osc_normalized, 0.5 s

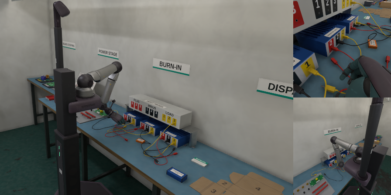R 417 9 56, 57 10 -82, 18 -98 0, 16, tips 15 25 124, 15 68 125, 7 44 74, -10 41 66, -21 39 60. Base. Camera -727 -1516 887, 65 70 -29, 74 -67 5

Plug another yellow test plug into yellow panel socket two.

[0.004, -0.008, -0.004, 0.000, 0.000, 0.000, 0.69, 0.000, 0.000, 0.000, 0.000, 0.000, 0.000, 0.000, 0.000, 0.000, 0.000, 0.000, 0.000, 0.000, 0.000, 0.000, 0.000, 0.000, 0.000]
